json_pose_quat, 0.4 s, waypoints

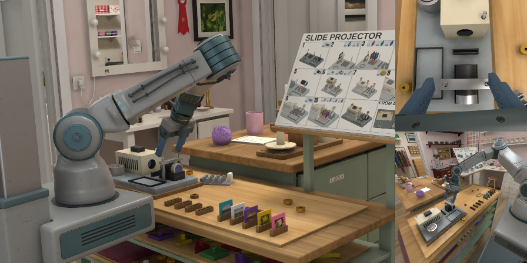R 532 166 135, 2 48 -88, 100 -5 0, 78. Base. Camera -792 -1128 505, 74 65 -17, 65 -75 -5
{"arm": {"position": [0.532, 0.166, 0.135], "rotation": [0.171, -0.701, -0.669, -0.179], "gripper": 0.078}, "base": [0.000, 0.000, 0.000]}

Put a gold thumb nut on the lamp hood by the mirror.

{"arm": {"position": [0.463, 0.169, 0.147], "rotation": [0.116, -0.443, -0.886, -0.065], "gripper": 0.041}}
